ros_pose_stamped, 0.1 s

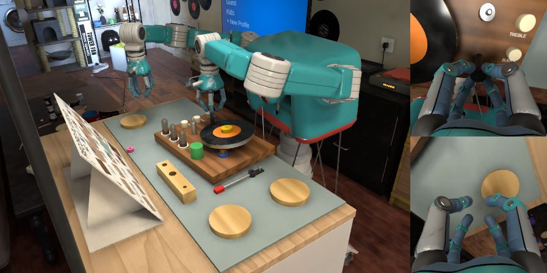R 572 -165 138, 0 0 -100, 32 -95 0, 30, tips 0 -21 123, 21 0 123, 0 22 123, -22 0 123. L 388 36 112, 0 0 -100, 91 -42 0, 17, tips 0 15 122, 15 0 122, 0 -16 123, -16 0 123. Base. Camera 790 979 584, -32 -81 -49, -92 40 -6
right_pose: {position: {x: 0.5718, y: -0.1653, z: 0.1380}, orientation: {x: -0.987, y: -0.161, z: 0.000, w: 0.002}}
right_gripper: {position: 0.0298}
right_thumb: {thumb_x: 0.0000, thumb_y: -0.0214, thumb_z: 0.1234}
right_index: {index_x: 0.0213, index_y: 0.0000, index_z: 0.1234}
right_middle: {middle_x: 0.0000, middle_y: 0.0218, middle_z: 0.1229}
right_ring: {ring_x: -0.0217, ring_y: 0.0000, ring_z: 0.1235}
left_pose: {position: {x: 0.3876, y: 0.0356, z: 0.1123}, orientation: {x: 0.844, y: 0.537, z: 0.000, w: 0.001}}
left_gripper: {position: 0.0174}
left_thumb: {thumb_x: 0.0000, thumb_y: 0.0150, thumb_z: 0.1223}
left_index: {index_x: 0.0152, index_y: 0.0000, index_z: 0.1224}
left_middle: {middle_x: 0.0000, middle_y: -0.0158, middle_z: 0.1226}
left_ring: {ring_x: -0.0157, ring_y: 0.0000, ring_z: 0.1225}
base: {forward: 0.0000, left: 0.0000, turn_left: 0.000}

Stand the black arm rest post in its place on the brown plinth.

right_pose: {position: {x: 0.5718, y: -0.1652, z: 0.1380}, orientation: {x: -0.987, y: -0.161, z: 0.000, w: 0.002}}
right_gripper: {position: 0.0300}
right_thumb: {thumb_x: 0.0000, thumb_y: -0.0215, thumb_z: 0.1234}
right_index: {index_x: 0.0217, index_y: 0.0000, index_z: 0.1236}
right_middle: {middle_x: 0.0000, middle_y: 0.0212, middle_z: 0.1236}
right_ring: {ring_x: -0.0221, ring_y: 0.0000, ring_z: 0.1236}
left_pose: {position: {x: 0.3871, y: 0.0358, z: 0.1069}, orientation: {x: 0.844, y: 0.537, z: 0.000, w: 0.001}}
left_gripper: {position: 0.0024}
left_thumb: {thumb_x: 0.0000, thumb_y: 0.0003, thumb_z: 0.1139}
left_index: {index_x: -0.0057, index_y: 0.0000, index_z: 0.1096}
left_middle: {middle_x: 0.0000, middle_y: 0.0063, middle_z: 0.1094}
left_ring: {ring_x: 0.0060, ring_y: 0.0000, ring_z: 0.1096}
